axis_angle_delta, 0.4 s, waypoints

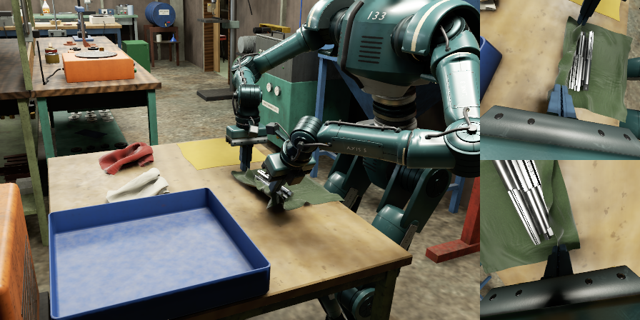R 388 -112 31, 3 -1 -100, 100 0 3, 2. L 403 102 62, 3 -57 -82, -100 -6 1, 1. Base. Camera 873 958 518, -37 -85 -37, -92 40 2

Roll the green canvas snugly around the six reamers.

right position: -0.2 -0.9 2.2; rotation: -0.02 -1.00 0.02 5.9; gripper: 0.0
left position: -0.9 -0.2 0.3; rotation: 0.67 -0.73 0.15 9.0; gripper: 0.0
base: 0.0 0.0 0.0
